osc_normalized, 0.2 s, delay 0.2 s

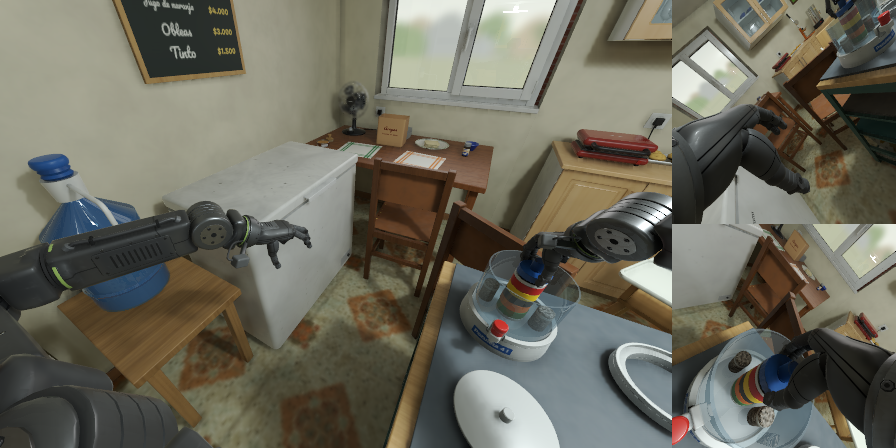R 631 -124 191, -1 -1 -100, 97 26 -1, 48, tips 12 9 105, 20 68 106, 5 70 105, -8 34 54, -18 33 49. L 457 351 159, 28 -12 -95, -87 39 -31, 72, tips 12 3 104, 20 -81 105, 5 -82 105, -9 -34 55, -18 -33 50. Base. Head 30 35. Camera 129 45 556, 71 40 -58, 50 -87 0

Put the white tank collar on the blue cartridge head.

[-0.003, -0.001, 0.000, -0.003, 0.000, -0.632, 0.22, -0.004, 0.006, 0.001, -0.004, -0.010, -0.001, 0.005, -0.010, -0.001, 0.000, 0.000, -0.008, 0.003, 0.000, -0.009, 0.000, 0.000, 0.000, 0.000, 0.000, 0.000, -0.79, 0.000, 0.000, 0.000, 0.000, 0.000, 0.000, 0.000, 0.000, 0.000, 0.000, 0.000, 0.000, 0.000, 0.000, 0.000, 0.000, 0.000, 0.000, 0.000, 0.000]
